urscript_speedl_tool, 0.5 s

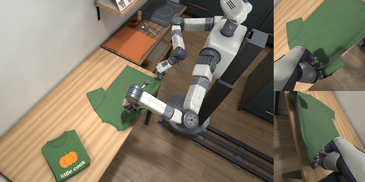R 240 1035 824, 3 100 1, -97 3 -25, 0, tips 17 40 126, 22 53 126, 9 52 128, -13 47 122, -27 49 110. L 63 976 534, 42 88 -21, 63 -45 -63, 0, tips 13 -39 125, 22 -49 125, 4 -50 126, -12 -47 122, -28 -49 109. Base. Camera 1917, 6 83 56, 100 -7 0

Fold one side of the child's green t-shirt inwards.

speedl(in_tool([0.011, -0.010, 0.006, 0.00, 0.00, 0.00]), a=5) # right
rq_move(255) # right
set_thumb([0.000, 0.000, 0.000]) # right
set_index([0.000, 0.000, 0.000]) # right
set_middle([0.000, 0.000, 0.000]) # right
set_ring([0.000, 0.000, 0.000]) # right
set_little([0.000, 0.000, 0.000]) # right
speedl(in_tool([0.005, 0.022, 0.018, 0.00, 0.00, 0.00]), a=5) # left
rq_move(255) # left
set_thumb([0.000, 0.000, 0.000]) # left
set_index([0.000, 0.000, 0.000]) # left
set_middle([0.000, 0.000, 0.000]) # left
set_ring([0.000, 0.000, 0.000]) # left
set_little([0.000, 0.000, 0.000]) # left
set_base([0.000, 0.000, 0.000])
